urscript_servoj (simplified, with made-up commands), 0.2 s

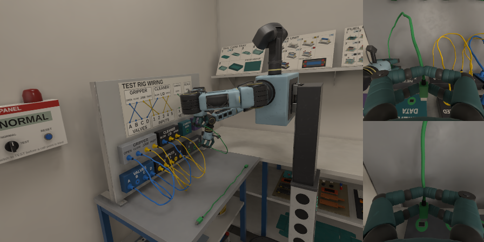R joints 59 21 -84 78 55 -75 -33, 510 -72 64, 13 0 -99, -4 100 -1, 0, tips 19 -5 107, 19 5 106, -19 13 107, -19 -12 107. L joints 86 37 -86 107 87 -92 -20, 442 101 268, 0 -1 -100, 0 100 -1, 0, tips 19 5 107, 19 -5 106, -19 -12 107, -19 13 107. Torso joints 862. Base. Camera -190 1090 602, 60 -76 -23, -79 -60 -8
right: servoj([1.0230, 0.3737, -1.4585, 1.3665, 0.9679, -1.3087, -0.5737])
right: rq_move(255)
right: set_thumb([0.019, -0.005, 0.107])
right: set_index([0.019, 0.005, 0.106])
right: set_middle([-0.019, 0.013, 0.107])
right: set_ring([-0.019, -0.012, 0.107])
left: servoj([1.5030, 0.6407, -1.4957, 1.8641, 1.5269, -1.6133, -0.3485])
left: rq_move(255)
left: set_thumb([0.019, 0.005, 0.107])
left: set_index([0.019, -0.005, 0.106])
left: set_middle([-0.019, -0.012, 0.107])
left: set_ring([-0.019, 0.013, 0.107])
set_torso([0.862])
set_base([0.000, 0.000, 0.0000])

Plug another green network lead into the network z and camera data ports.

right: servoj([1.0227, 0.3701, -1.4575, 1.3530, 0.9645, -1.2989, -0.5772])
right: set_thumb([0.019, 0.005, 0.097])
right: set_index([0.019, -0.010, 0.091])
right: set_middle([-0.019, -0.007, 0.090])
right: set_ring([-0.019, 0.006, 0.090])
left: servoj([1.5029, 0.6410, -1.4953, 1.8651, 1.5277, -1.6133, -0.3477])
left: rq_move(254)
left: set_thumb([0.019, -0.006, 0.096])
left: set_index([0.019, 0.011, 0.090])
left: set_middle([-0.019, 0.007, 0.090])
left: set_ring([-0.019, -0.007, 0.090])
set_base([0.000, 0.000, -0.0003])
